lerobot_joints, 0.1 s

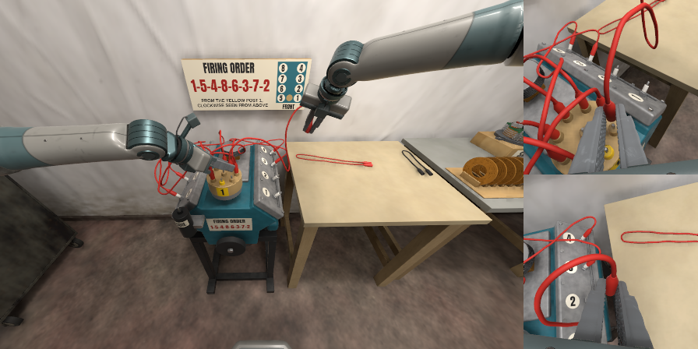R joints 129 31 -125 100 92 -54 86, 738 -171 282, 54 7 -84, -25 -94 -24, 14. L joints 101 52 -99 127 65 -47 44, 617 113 202, 53 -51 -68, -69 -72 1, 14. Torso joints 656. Base. Head 0 40. Camera 141 0 570, 76 0 -65, 0 -100 0
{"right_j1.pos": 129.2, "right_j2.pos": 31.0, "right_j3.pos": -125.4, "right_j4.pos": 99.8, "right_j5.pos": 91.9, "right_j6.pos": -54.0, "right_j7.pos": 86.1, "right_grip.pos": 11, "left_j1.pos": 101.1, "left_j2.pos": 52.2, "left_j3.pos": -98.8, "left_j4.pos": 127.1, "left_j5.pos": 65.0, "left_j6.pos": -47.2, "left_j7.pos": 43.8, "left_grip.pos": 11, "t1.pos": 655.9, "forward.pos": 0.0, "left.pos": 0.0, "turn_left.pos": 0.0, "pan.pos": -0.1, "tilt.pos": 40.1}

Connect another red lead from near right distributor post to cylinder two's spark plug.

{"right_j1.pos": 129.2, "right_j2.pos": 31.0, "right_j3.pos": -125.4, "right_j4.pos": 99.8, "right_j5.pos": 91.9, "right_j6.pos": -53.9, "right_j7.pos": 86.1, "right_grip.pos": 0, "left_j1.pos": 99.7, "left_j2.pos": 52.4, "left_j3.pos": -99.0, "left_j4.pos": 127.6, "left_j5.pos": 62.9, "left_j6.pos": -46.5, "left_j7.pos": 44.1, "left_grip.pos": 0, "t1.pos": 655.9, "forward.pos": 0.0, "left.pos": -0.2, "turn_left.pos": 0.0, "pan.pos": 0.0, "tilt.pos": 40.0}
